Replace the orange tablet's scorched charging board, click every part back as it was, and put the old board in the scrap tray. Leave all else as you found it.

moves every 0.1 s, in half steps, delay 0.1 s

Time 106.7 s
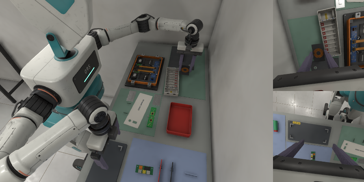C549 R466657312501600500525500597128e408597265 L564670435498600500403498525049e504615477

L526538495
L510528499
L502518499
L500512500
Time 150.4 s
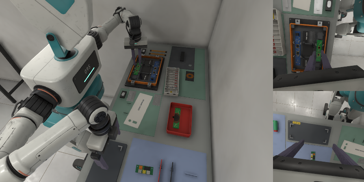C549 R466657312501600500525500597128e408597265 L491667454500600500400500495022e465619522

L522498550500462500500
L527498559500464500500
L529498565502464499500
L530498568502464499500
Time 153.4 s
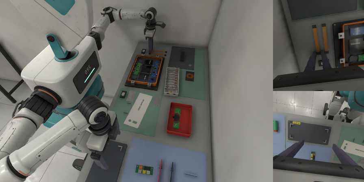C549 R466657312501600500525500597128e408597265 L514681506500600500475500403022e443622530

hold
hold
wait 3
L500496500
L500488500
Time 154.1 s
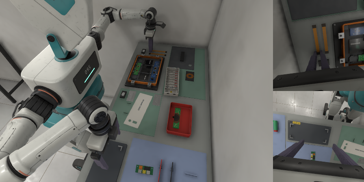C549 R466657312501600500525500597128e408597265 L514680506500600500475500403015e443622530

L500474500
L498464499
L491458484
L483454463
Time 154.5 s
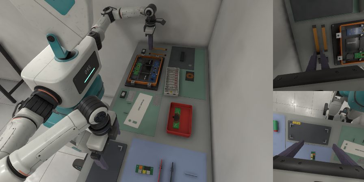C549 R466657312501600500525500597128e408597265 L514674506500600500475500403015e444622530

L472460439
L463472421
L459486414
L457494413
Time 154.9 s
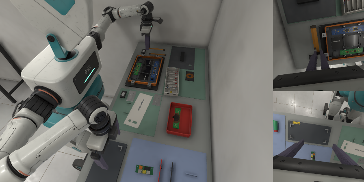C549 R466657312501600500525500597128e408597265 L507667491500600500475501403015e445621529

L457500413
L458504412
L458512410
L459520414
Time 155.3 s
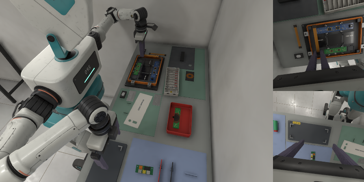C549 R466657312501600500525500597128e408597265 L498667472500600501475501403015e451621528

L468528432
L479532454
L489522476
hold
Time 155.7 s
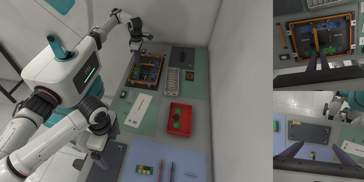C549 R466657312501600500525500597128e408597265 L491673459500600500475500403015e459622525

L500500500
hold
hold
L500510500
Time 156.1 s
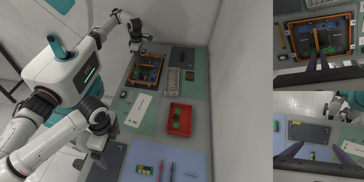C549 R466657312501600500525500597128e408597265 L491673459500600500475500403015e459622525

L500520500
L500518500
L501510502
L500504500
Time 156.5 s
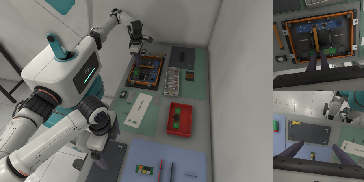C549 R466657312501600500525500597128e408597265 L491676459500600500475500403015e459622525

L500502500
hold
hold
L500500500500500500510
L500500500500500500504
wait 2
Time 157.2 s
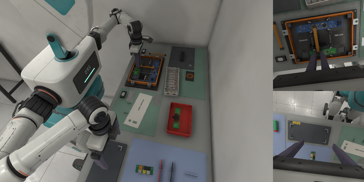C549 R466657312501600500525500597128e408597265 L491677459500600500475500403015e458622525

hold
hold
L500494500
L500482500
L506478498500500500481
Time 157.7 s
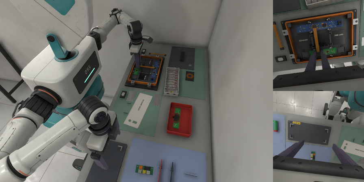C549 R466657312501600500525500597128e408597265 L491676459500600500475500403019e458622525

L519484495
L537490492
Re500500500 L553496487e542496480
L553504487
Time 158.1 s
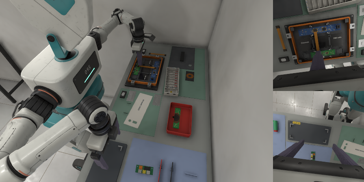C549 R466657312501600500525500597128e408597265 L496672458500600500475500403000e463622523

L543512490
L523514493
L510506497
hold
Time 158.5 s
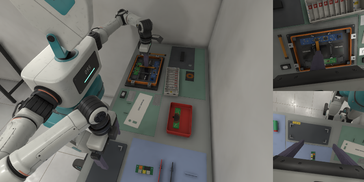C549 R466657312501600500525500597128e408597265 L504674455500600500475500403000e469622520

hold
L500508500
L500514500
L500520500
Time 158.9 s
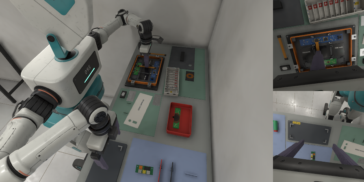C549 R466657312501600500525500597128e408597265 L505676455500600500475500403000e469623520

L500526500
hold
R502502501499500502500 L501526502
R502500501
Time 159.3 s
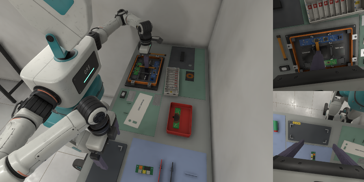C549 R466657312501600500525499597128e408597265 L505676455501600500475500403000e469623520

hold
L501524502
L501512502
L500498500
L500484500
